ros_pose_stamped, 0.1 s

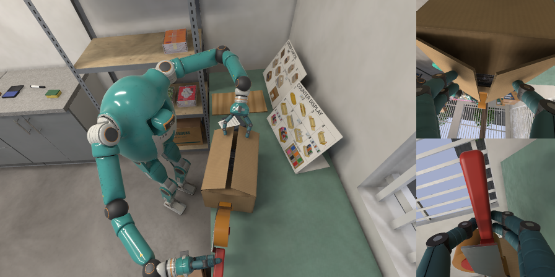R 644 -433 160, 83 55 2, -10 19 -98, 16, tips 0 -18 145, 12 14 146, -12 16 146. L 503 87 230, 13 -67 -73, 96 28 -8, 89, tips 0 53 146, 12 -53 147, -12 -52 147. Base. Camera 738 -532 1015, -34 53 -78, 89 45 -9
right_pose: {position: {x: 0.6436, y: -0.4334, z: 0.1603}, orientation: {x: -0.578, y: 0.393, z: -0.270, w: 0.662}}
right_gripper: {position: 0.0159}
right_thumb: {thumb_x: 0.0000, thumb_y: -0.0180, thumb_z: 0.1446}
right_index: {index_x: 0.0115, index_y: 0.0143, index_z: 0.1459}
right_middle: {middle_x: -0.0115, middle_y: 0.0158, middle_z: 0.1461}
left_pose: {position: {x: 0.5032, y: 0.0867, z: 0.2299}, orientation: {x: 0.549, y: 0.752, z: -0.247, w: 0.270}}
left_gripper: {position: 0.0890}
left_thumb: {thumb_x: 0.0000, thumb_y: 0.0534, thumb_z: 0.1457}
left_index: {index_x: 0.0115, index_y: -0.0532, index_z: 0.1466}
left_middle: {middle_x: -0.0115, middle_y: -0.0522, middle_z: 0.1469}
base: {forward: 0.0000, left: 0.0000, turn_left: 0.000}

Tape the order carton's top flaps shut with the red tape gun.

right_pose: {position: {x: 0.6409, y: -0.4251, z: 0.1452}, orientation: {x: -0.576, y: 0.397, z: -0.267, w: 0.663}}
right_gripper: {position: 0.0009}
right_thumb: {thumb_x: 0.0000, thumb_y: 0.0047, thumb_z: 0.1340}
right_index: {index_x: 0.0115, index_y: -0.0030, index_z: 0.1388}
right_middle: {middle_x: -0.0115, middle_y: -0.0080, middle_z: 0.1344}
left_pose: {position: {x: 0.5029, y: 0.0869, z: 0.2036}, orientation: {x: 0.549, y: 0.752, z: -0.246, w: 0.268}}
left_gripper: {position: 0.0884}
left_thumb: {thumb_x: 0.0000, thumb_y: 0.0533, thumb_z: 0.1451}
left_index: {index_x: 0.0115, index_y: -0.0521, index_z: 0.1469}
left_middle: {middle_x: -0.0115, middle_y: -0.0527, middle_z: 0.1469}
base: {forward: 0.0001, left: 0.0000, turn_left: 0.000}
